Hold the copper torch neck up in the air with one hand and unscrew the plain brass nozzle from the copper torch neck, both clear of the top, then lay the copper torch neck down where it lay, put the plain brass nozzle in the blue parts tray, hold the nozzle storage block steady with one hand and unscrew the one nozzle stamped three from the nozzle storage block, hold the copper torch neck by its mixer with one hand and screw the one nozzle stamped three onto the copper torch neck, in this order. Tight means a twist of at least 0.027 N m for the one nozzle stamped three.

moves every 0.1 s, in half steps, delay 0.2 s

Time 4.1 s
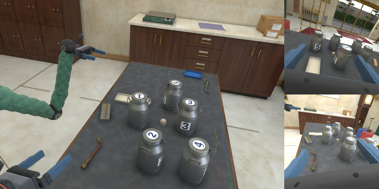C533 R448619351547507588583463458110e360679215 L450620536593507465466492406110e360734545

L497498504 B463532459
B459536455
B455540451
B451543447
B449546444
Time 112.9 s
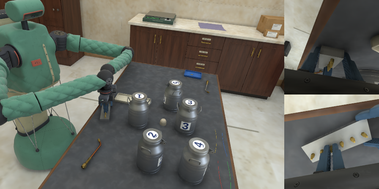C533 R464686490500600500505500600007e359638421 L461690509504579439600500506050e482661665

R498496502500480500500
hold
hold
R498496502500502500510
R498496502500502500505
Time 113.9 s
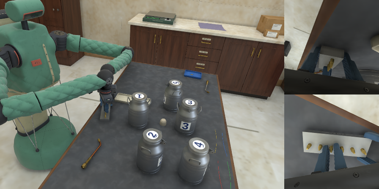C533 R464686490500600500462500592012e359638421 L461690509504579439600500506050e482661665

R498498500500544500500
R498498502500584500500
R498498502500602500500e504502501
R498496500500608500500
R498496500500608500500
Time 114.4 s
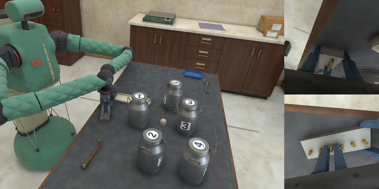C533 R464686490500600500503500600012e359639421 L461690509504579439600500506050e482662665

R498498502500606500500
R500498502500604500500
R500496500500606500500e506502501
R498496500500604500500
R498496502500606498500
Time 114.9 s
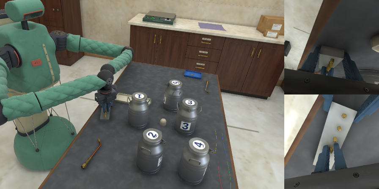C533 R464686490500600500591500542012e359638421 L461690509504579439600500506050e482662665

R498498502500608498500
R498496500500608500500e506504501
R498496500500604500500
R498496502500606500500
R498498502500608500500e511504505
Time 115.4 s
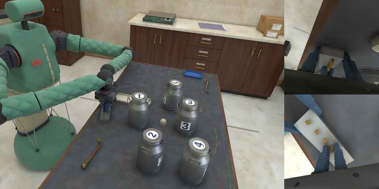C533 R464686490500600500589500455012e358638421 L461690509504579439600500506050e482662665

R498498500500604500500
R498496500500606500500
R500498502500606500500
R500498502500606500500e510502503
R498496500500604500500
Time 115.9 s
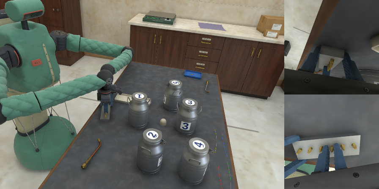C533 R464686490500600500498500400012e358638421 L461690509504579439600500506050e482661665

R498494500500608500500
R498498502500606500500
R498498502498606500500e509502505 Le500508496
R498498500498606500500
R498496500500608500500
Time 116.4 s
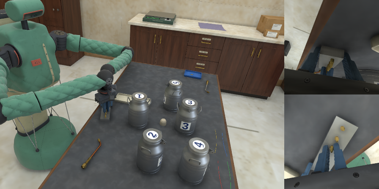C533 R464686490500600500415500447012e359637421 L461690509504579439600500506050e482662665

R498498500500600500500
R498496502500562500500
R498496502
R498498502500502500500
Re506500503 Le500508496
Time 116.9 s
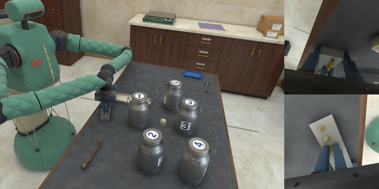C533 R464686490500600500401500513012e359638421 L461690509504579439600500506050e482662665

hold
hold
R498496500500500500488
hold
R500498500
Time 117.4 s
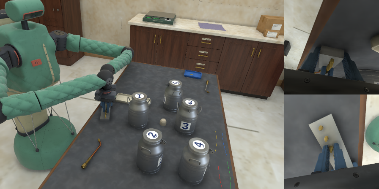C533 R464686490500600500401500513012e359637421 L461690509504579439600500506050e482662665

R500498500
R500498500500492500500
R500498500500456500500
R500498500500416500500
R500498500500396498500
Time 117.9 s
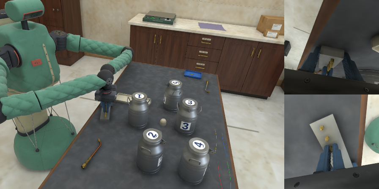C533 R464686490499600500400499506007e359637421 L461690509504579439600500506050e482662665

R500498500500392498500
R500498500500392500500e508504503
R500498500500394500500
R500498502500394498500
R500498502500394498500
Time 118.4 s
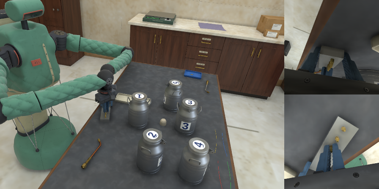C533 R464686490499600500439500421007e359637421 L461690509504579439600500506050e482662665

R500498502500390500500
R500498502500392500500e508504503
R500498502502392500500
R500498502502394500500
R499498504500392500500
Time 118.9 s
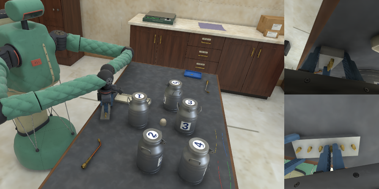C533 R464686490500600500542500409007e359638421 L461690509504579439600500507050e482662665

R499498504500394498500e506506501
R499498504502390500500
R499498504502394500500
R499498504500394500500
R499498504500392500500e508504503
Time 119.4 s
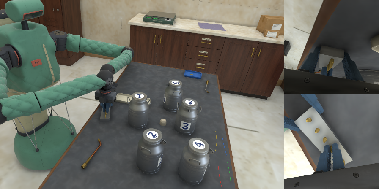C533 R464686490500600500599500487007e358638421 L461690509504579439600500507050e482662665

R499498504500396500500
R499498504500392500500
R498498502500392502500
R498498502500392502500
R498498502500392500500e508502503
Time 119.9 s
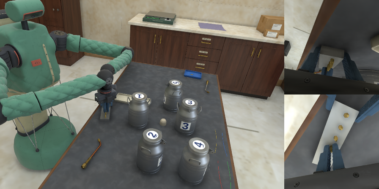C533 R464686490500600500564500577007e359639421 L461690509504579439600500506050e482662665

R498498502500396500500
R498498502500396500500
R498498502500400500500
R498498500500436500500
hold
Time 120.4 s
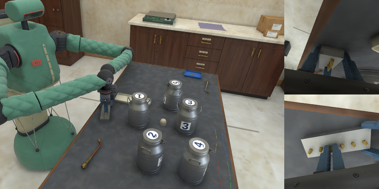C533 R464686490500600500470500595007e359639421 L461690509504579439600500506050e482662665

R498498500
hold
R498498500500500500510
R498498500500500500505
hold
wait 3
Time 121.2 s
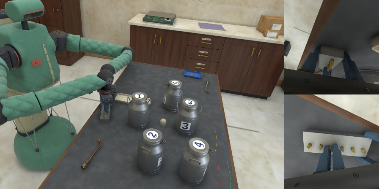C533 R464686490500600500461500592007e359639421 L461690509504579439600500506050e482662665

R498498502500506500500
R498496502500544500500
R498496502500584500500e511498505
R498496500500602500500
R498496500500606500500
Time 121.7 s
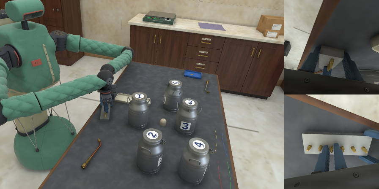C533 R464686490500600500475500597012e359639421 L461690509504579439600500506050e482662665

R498498500500608500500
R500498502500608500500
R498498502500606500500
R498496502500608500500e506502501
R498496500500608500500
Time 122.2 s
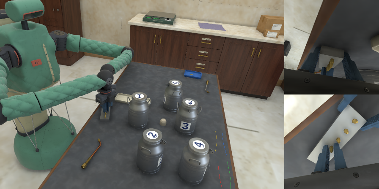C533 R464686490500600500567500575012e359639421 L461690509504579439600500506050e482662665

R498496500500606500500
R498498500500606500500
R500498502500608500500e508504503
R498498502500608500500
R498496502498604500500
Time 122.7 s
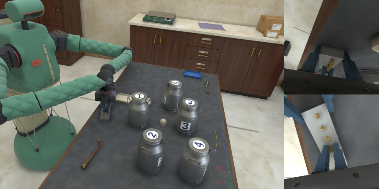C533 R464686490500600501599500483012e358638421 L461690509504579439600500506050e482662665

R498496500498604500500
R500496500500606500500e508504503
R498498500500606500500
R498498502500608498500
R498498502500608498500e508502503
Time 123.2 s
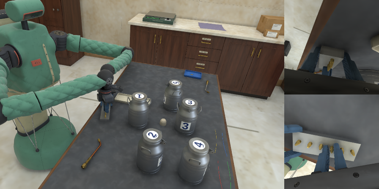C533 R464686490500600500539500408012e359638421 L461690509504579439600500506050e482662665

R498496500500606500500
R498496500500606500500
R498498502500606500500
R498496502500604500500e509502505 Le500508496
R498496502500606500500
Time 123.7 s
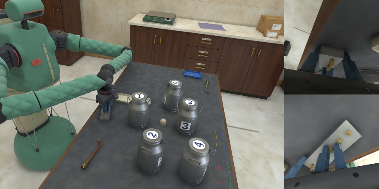C533 R464686490500600500434500425012e358638421 L461690509504579439600500506050e482662665

R498496500500608500500
R498498500500598500500
R498498500500564500500
hold
hold
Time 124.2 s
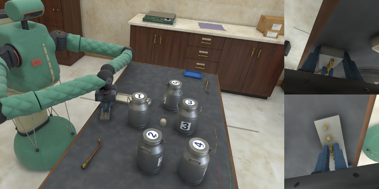C533 R464686490500600500400500508012e358638421 L461690509504579439600500506050e482662665

R500496502500500500500
hold
R498496502500500500488
hold
hold
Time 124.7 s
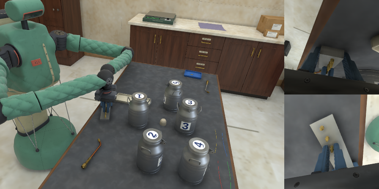C533 R464686490500600500401500513012e359638421 L461690509504579439600500506050e482662665

hold
R498498500500492500500
R498498500500456500500e509500505 Le500508496
R498498500500420500500 Le501500496
R500498500500404500500
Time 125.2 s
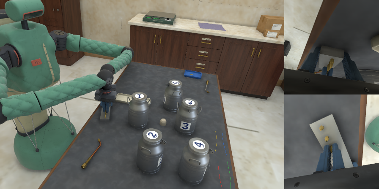C533 R464686490500600500401500510007e358638421 L461690509504579439600500506050e482662665

R500498500500400500500
R500498500500396500500
R500498502500398498500e509502505
R500498502500398498500
R500498502500398500500
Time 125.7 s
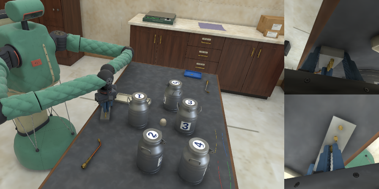C533 R464686490499600500428500430007e359638421 L461690509504579439600500506050e482661665

R498498502500396500500
R500498502500396498500
R500498502500396498500
R500498502500400500500e508506503
R498498502500400500500
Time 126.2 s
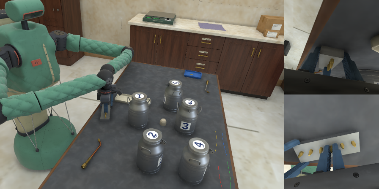C533 R464686490500600500517500401007e358638421 L461690509504579439600500507050e482661665

R498498502500398500500
R499498504500398500500
R499498504502400500500e508504503
R499498504502400500500
R498498502500398500500
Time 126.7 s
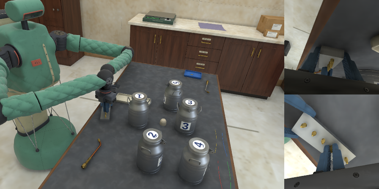C533 R464686490500600499591500459007e359638421 L461690509504579439600500507050e482661665

R498498502500398500500
R498498502500396500500
R498498502500396500500
R498498502500398502500e511502505
R498498502500396502500
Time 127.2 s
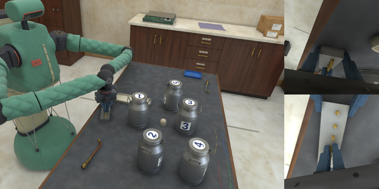C533 R464686490500600500581500559007e358639421 L461690509504579439600500506050e482661665

R498498502500404500500
R498494502500442500500
R498490500500480500500
hold
R498496502500500500500
